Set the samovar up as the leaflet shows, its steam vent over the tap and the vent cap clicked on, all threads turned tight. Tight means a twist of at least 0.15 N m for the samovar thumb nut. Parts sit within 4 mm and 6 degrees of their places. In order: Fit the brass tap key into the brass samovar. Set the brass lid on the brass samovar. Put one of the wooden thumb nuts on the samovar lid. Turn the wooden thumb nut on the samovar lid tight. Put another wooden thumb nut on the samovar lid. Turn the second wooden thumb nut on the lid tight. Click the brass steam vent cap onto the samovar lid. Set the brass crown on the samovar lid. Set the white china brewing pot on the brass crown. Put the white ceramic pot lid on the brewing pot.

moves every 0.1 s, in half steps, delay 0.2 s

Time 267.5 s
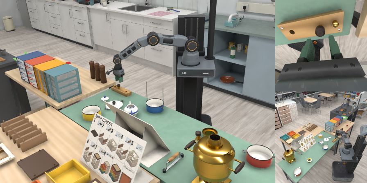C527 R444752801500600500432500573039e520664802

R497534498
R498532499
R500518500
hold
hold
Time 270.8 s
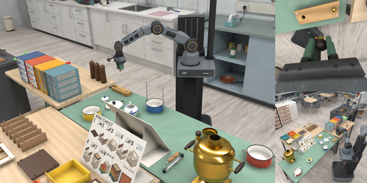C527 R452714801499600500432500573026e530636802

R504480501
hold
hold
hold
B501500501
B506500507
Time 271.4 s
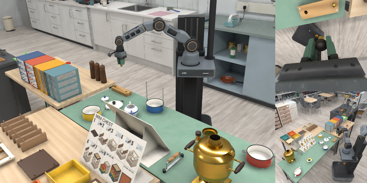C527 R453710801500600500432500573026e532633802

B516500518
B527501531
R499500494 B538501543
R501500496 B546502552
B553503559
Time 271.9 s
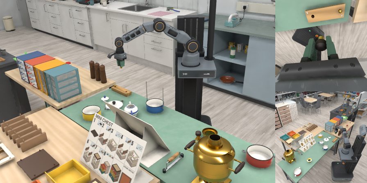C527 R453710782500600499427500568026e533633785

B560504566
R501500496 B564504568
B564504569
B563504569
B560504565
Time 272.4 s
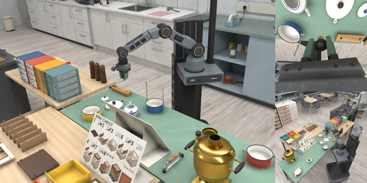C527 R465710715500600500413500549026e542633736

B555503560
B547503551
B540502543
B529501530
R499498504 B519501518
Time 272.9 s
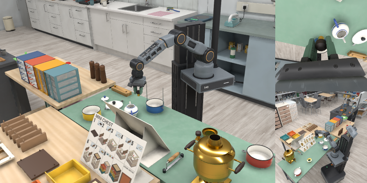C527 R492710656500600500404500527026e560633697

R498498506 B508501508
R498500503 B506501502
B513501500
B523501500
B532500499
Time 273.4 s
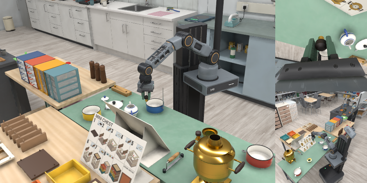C527 R499710644500600499402500522026e564633689

B540500497
B549500498
B555500499
B560500498
R499498502 B564500498
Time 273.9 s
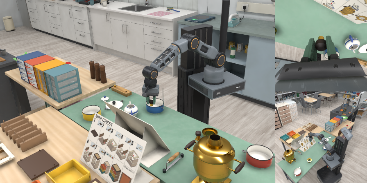C527 R509710624500600500402500522026e574633667

B566500498
B567500499
B566500499
B564500499
B561500499
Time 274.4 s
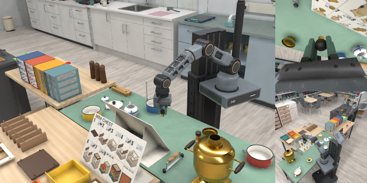C527 R523710591500600500402500522026e590633634

B556500499
B550500499
B543500499
B534500499
B525500499
